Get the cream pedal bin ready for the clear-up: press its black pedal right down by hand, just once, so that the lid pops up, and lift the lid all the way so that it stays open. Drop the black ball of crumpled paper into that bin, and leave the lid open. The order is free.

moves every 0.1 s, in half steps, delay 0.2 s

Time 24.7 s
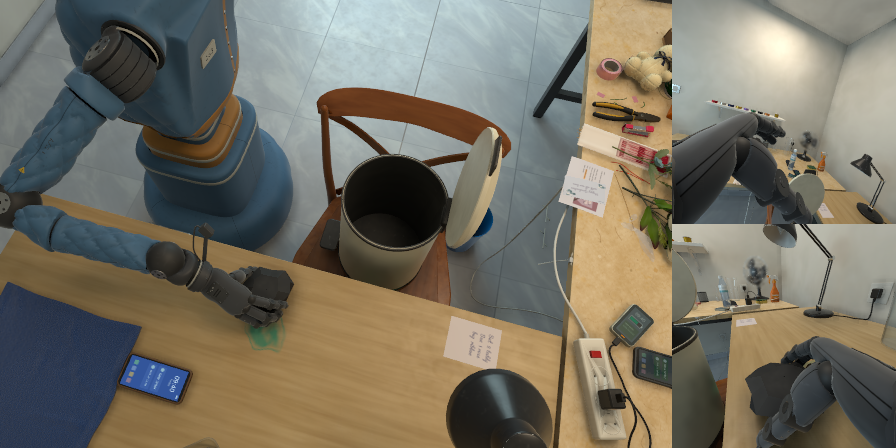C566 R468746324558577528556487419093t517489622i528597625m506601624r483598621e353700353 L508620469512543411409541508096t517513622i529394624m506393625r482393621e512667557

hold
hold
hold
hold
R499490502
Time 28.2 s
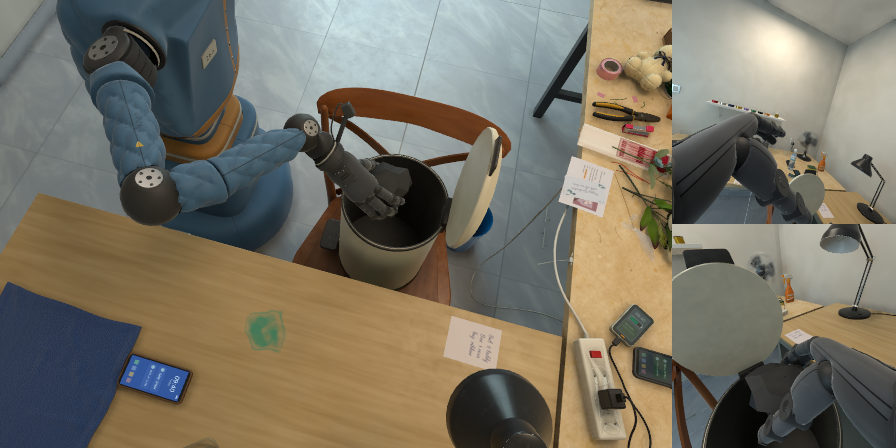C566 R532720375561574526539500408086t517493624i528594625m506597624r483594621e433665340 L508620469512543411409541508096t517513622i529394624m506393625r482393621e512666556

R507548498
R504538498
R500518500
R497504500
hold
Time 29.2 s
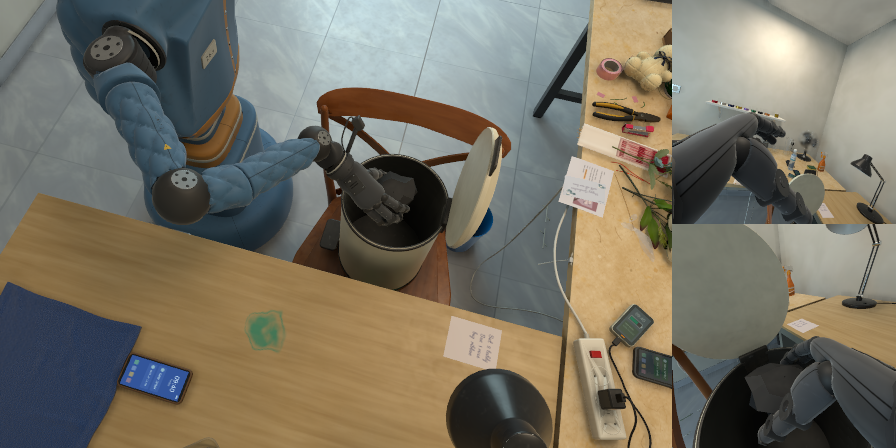C566 R536734377562574525538500408086t517493624i528594625m506597624r483594621e440672343 L508620469512543411409541508096t517513622i529394624m506393625r482393621e512666556

Rt500498500i500502500m500502500r500503500
Rt500499500i500502500m500502500r500503500
Rt500496499i501507500m500506500r499507500
Rt500490495i501514496m500511498r499514498
Rt500486493i502516493m500515495r498517495
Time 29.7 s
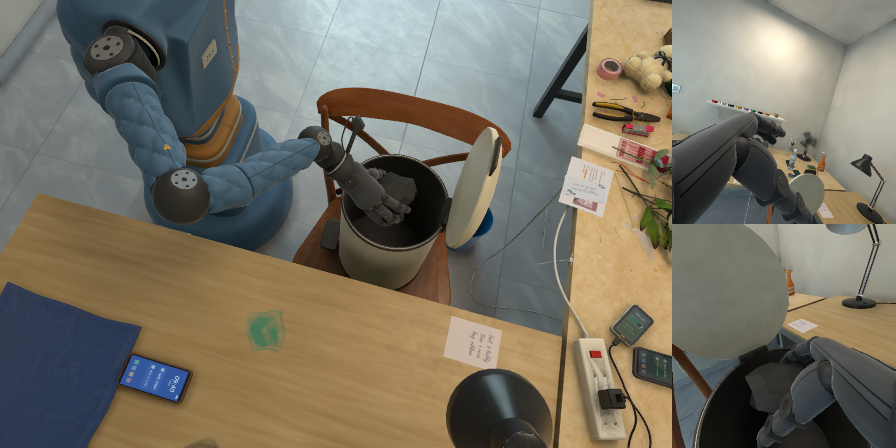C566 R536734377562574525538500408091t516491623i528596625m506600624r483597621e440672343 L508620469512543411409541508096t517513622i529394624m506393625r482393621e512666556

Rt500484492i502515491m500516491r499514494
Ri501513492r499510494
Rt501495498i501511493r499507495
Ri500504497
hold
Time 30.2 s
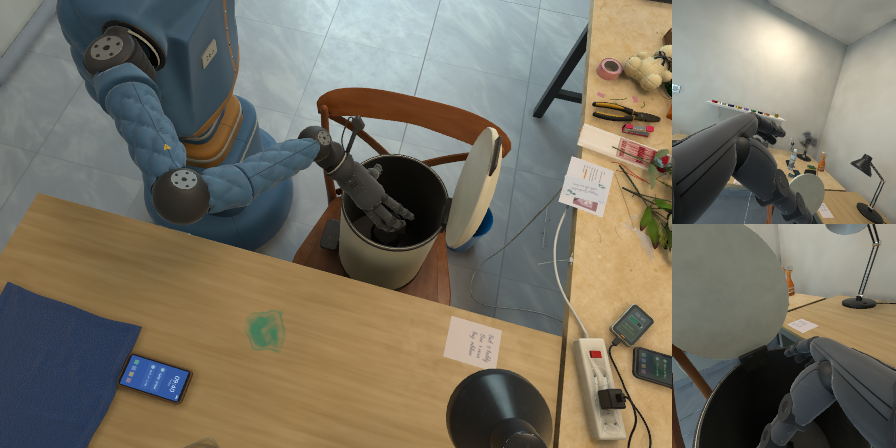C566 R536734377562574525538500408096t516472615i530617617m506620617r481617615e440672343 L508620469512543411409541508096t517513622i529394624m506393625r482393621e512666556

R497492500m500501500
R487472497
R475448492e477472490
R461430487
R446424483
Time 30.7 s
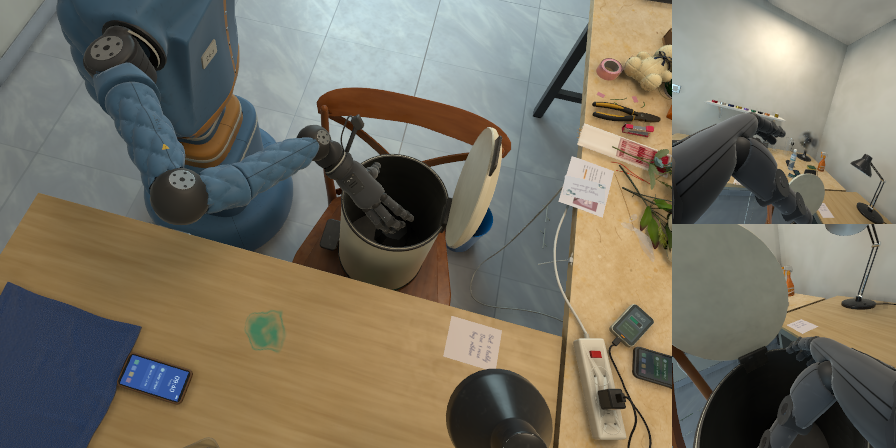C566 R535731376562574525538500407096t517472615i531621615m506622615r481621612e438671342 L508620469512543411409540508096t517513622i529394624m506393625r482393621e512666556

R435426481
R427436477
R423448476
R423458476
R430468480
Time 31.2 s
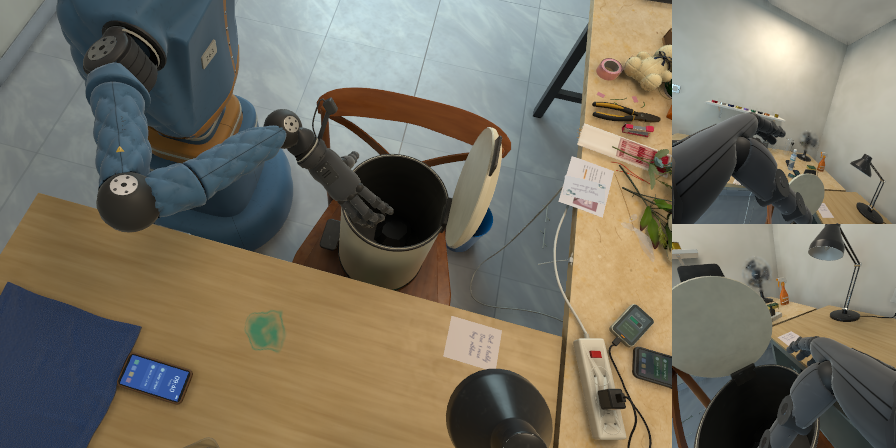C566 R520713371562574525538500407096t517472615i531621615m506622615r481621612e420665335 L508620469512543411409541508096t517513622i529394624m506393625r482393621e512666556

R439476482
R449482486
R461486490
R478492495
hold
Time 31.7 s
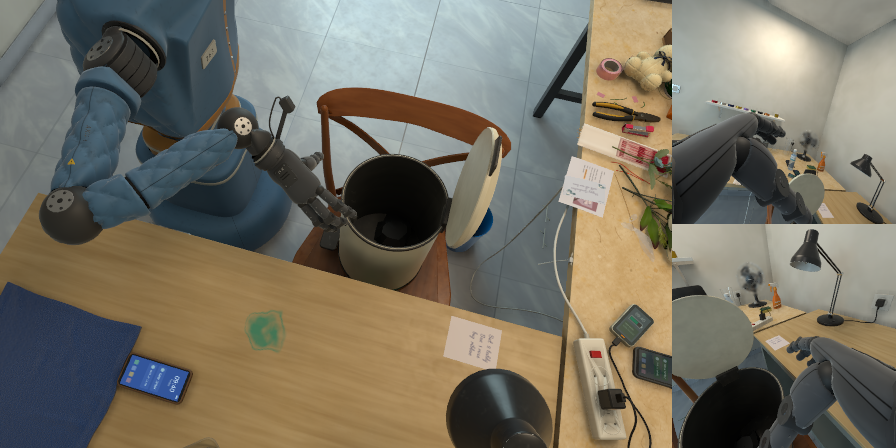C566 R503705365562574525538500407096t517472615i531621614m506622615r481621612e398670332 L508620469512543411409541508096t517513622i529394624m506393625r482393621e512666556

hold
hold
hold
hold
hold
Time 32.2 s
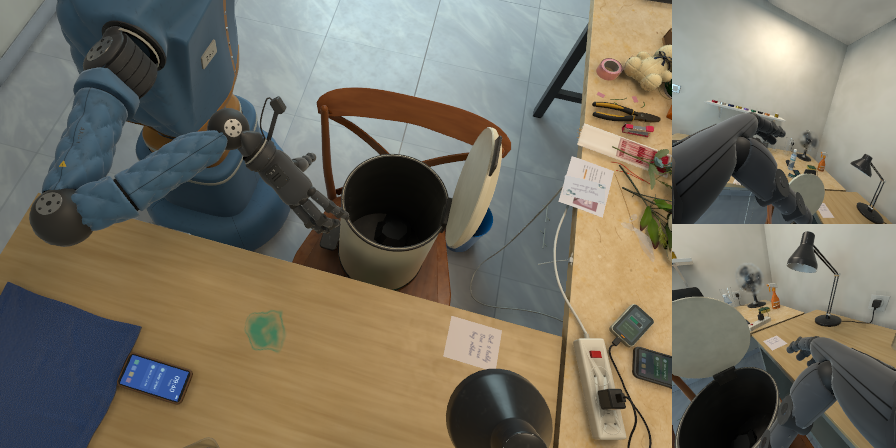C566 R500705364562574525538500408096t517472615i531621614m506622615r481621612e395671333 L508620469512543411409540508096t517513622i529394624m506393625r482393621e512666556

hold
hold
hold
hold
hold
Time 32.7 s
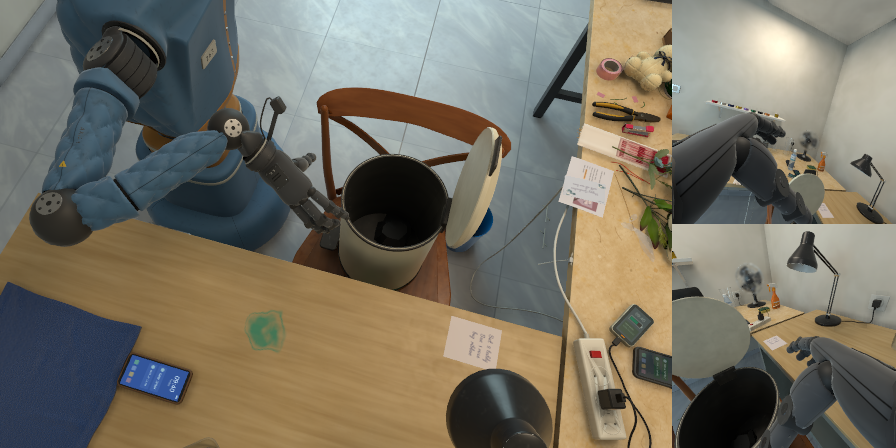C566 R500705364562574525538500408096t517472615i531621614m506622615r481621612e395671333 L508620469512543411409541508096t517513622i529394624m506393625r482393621e512666556

hold
hold
hold
hold
hold
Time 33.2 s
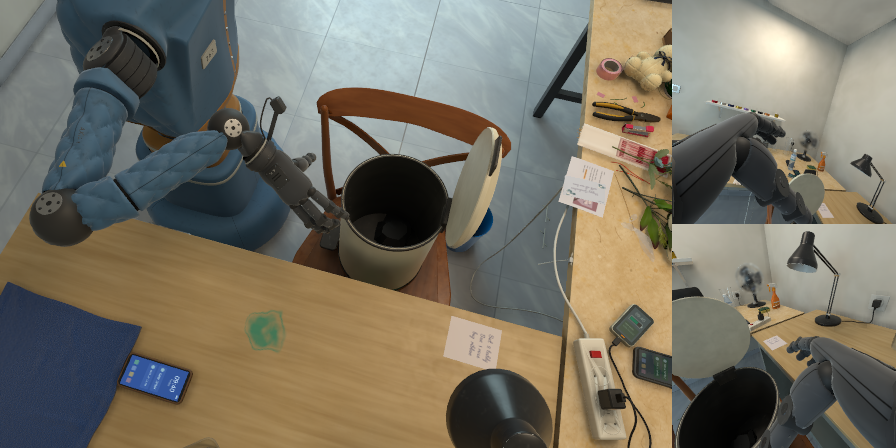C566 R500705364562574525538500408096t517472615i531621614m506622615r480621612e395671333 L508620469512543411409541508096t517513622i529394624m506393625r482393621e512666556

hold
